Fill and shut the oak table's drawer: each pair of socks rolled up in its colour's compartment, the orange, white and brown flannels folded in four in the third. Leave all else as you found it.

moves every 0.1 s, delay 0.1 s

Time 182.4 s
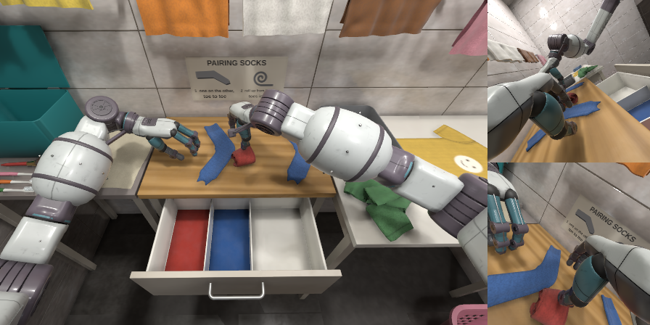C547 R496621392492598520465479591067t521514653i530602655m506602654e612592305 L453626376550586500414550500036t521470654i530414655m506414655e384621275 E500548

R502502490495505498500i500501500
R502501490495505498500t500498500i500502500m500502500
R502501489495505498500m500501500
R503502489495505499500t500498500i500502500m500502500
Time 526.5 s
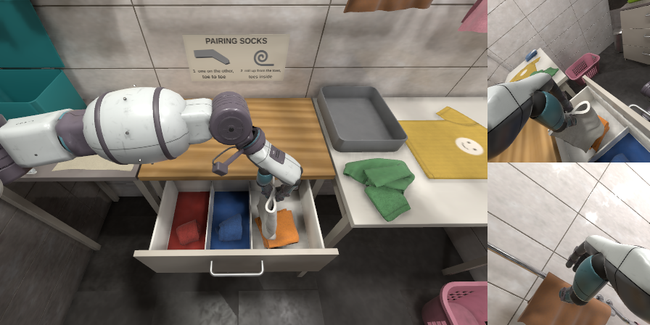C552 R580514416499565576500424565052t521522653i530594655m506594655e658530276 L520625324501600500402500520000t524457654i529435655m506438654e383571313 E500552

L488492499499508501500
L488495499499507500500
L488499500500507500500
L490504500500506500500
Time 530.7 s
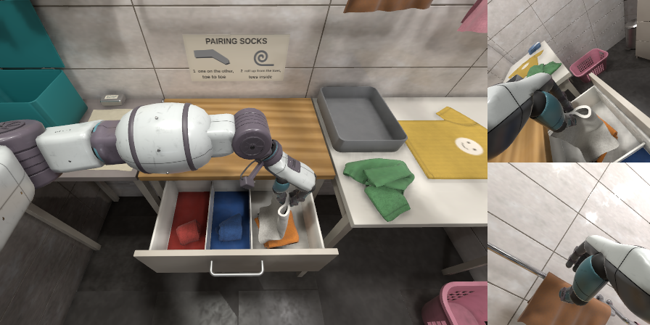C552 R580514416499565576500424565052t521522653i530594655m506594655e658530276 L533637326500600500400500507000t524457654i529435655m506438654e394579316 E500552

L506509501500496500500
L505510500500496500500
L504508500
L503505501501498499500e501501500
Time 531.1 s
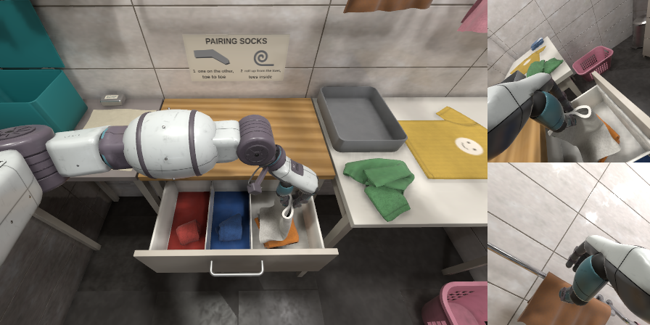C552 R580514416499565576500424565052t521522653i530594655m506594655e658530276 L535640326500600500400500503000t524457654i529435655m506438654e396581316 E500552

hold
L500501499500499500500
hold
L500500500
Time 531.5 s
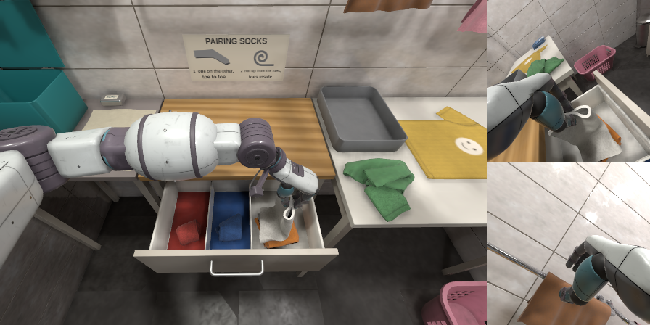C552 R580514416499565576500424565052t521522653i530594655m506594655e658530276 L535641326500600500400500501000t524457654i529435655m506438654e396581316 E500552

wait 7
L500503500
L501507500
L502511500
L502513500500499500500
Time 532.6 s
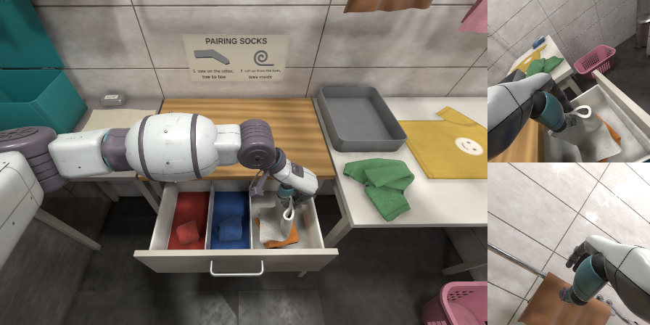C552 R580514416499565576500424565052t521522653i530594655m506594655e658530276 L535643326500600500400500501000t524457654i529435655m506438654e397583316 E500552

L501515500
L501515500
L500514501
L499514500500499499500
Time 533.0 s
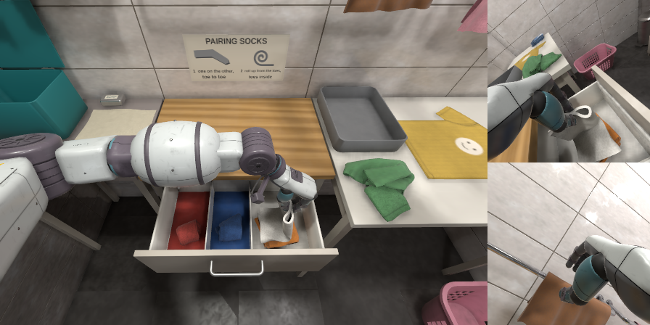C552 R580514416499565576500424565052t521522653i530594655m506594655e658530276 L536649326500600500400500500000t524457654i529435655m506438654e397586314 E500552

L497515500
L497515500
L496514501
L496515500501499499500
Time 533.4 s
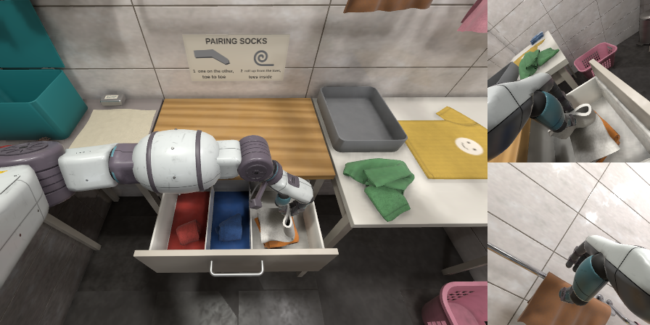C552 R580514416499565576500424565052t521522653i530594655m506594655e658530276 L535655326501600500400501499000t524457654i529435655m506438654e396589312 E500552

L495515500
L495514499500499499500e495504495
L494513500500500499500
L493513500500500498500
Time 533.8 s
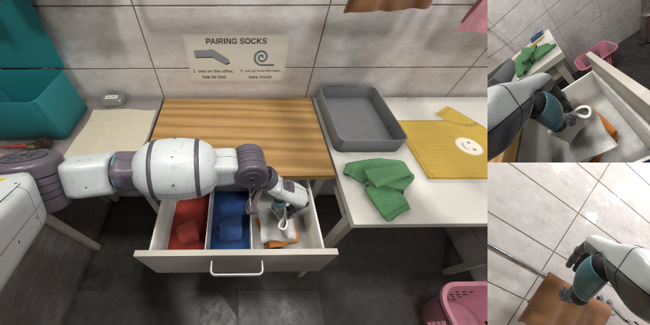C552 R580514416499565576500424565052t521522653i530594655m506594655e658530276 L533661326502600500400502498000t524457654i529435655m506437654e394591310 E500552

L492513500
L492512500500499499500
L491511501500499499500
L490511500
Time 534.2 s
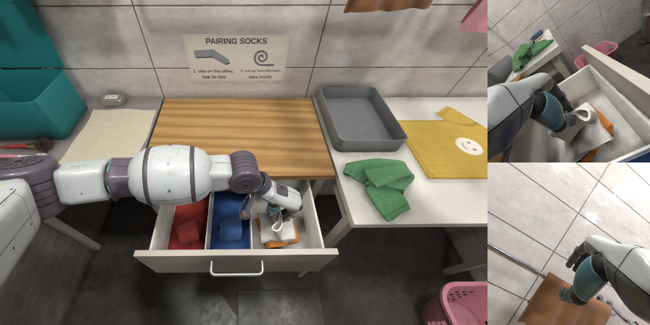C552 R580514416499565576500424565052t521522653i530594655m506594655e658530276 L530666326504600500400504498000t523457654i529435655m506437654e391594306 E500552

L489511500500500499500
L489511500500500498500
L488511500500499498500
L488510500
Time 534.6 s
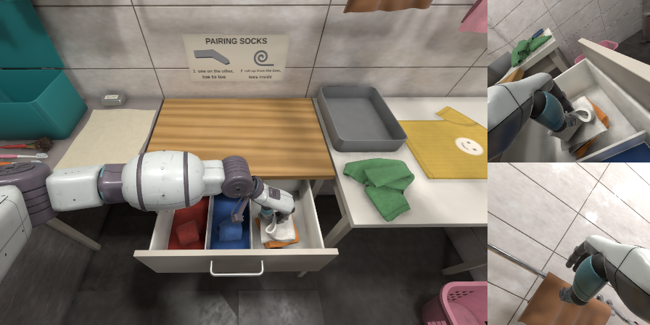C552 R580514416499565576500424565052t521522653i530594655m506594655e658530276 L525671326506600500400506497000t523457654i529435655m506437654e387595303 E500552

L489510500500500499500
L490510500500500499500
L491508500
L493506500500500499500
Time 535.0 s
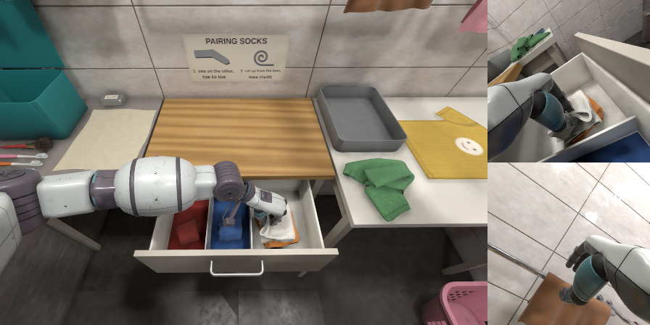C552 R580514416499565576500424565052t521522653i530594655m506594655e658530276 L521675326508600500400508496000t523457654i529435655m506437654e383595300 E500552

hold
hold
hold
L500500500
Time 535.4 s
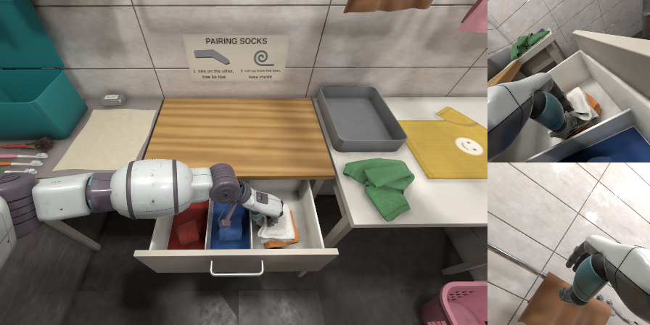C552 R580514416499565576500424565052t521522653i530594655m506594655e658530276 L519676326509600500400509497000t523457654i529435655m506437654e383596299 E500552

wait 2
L501500499
L502500499
L503501499
L504501499
L504501498
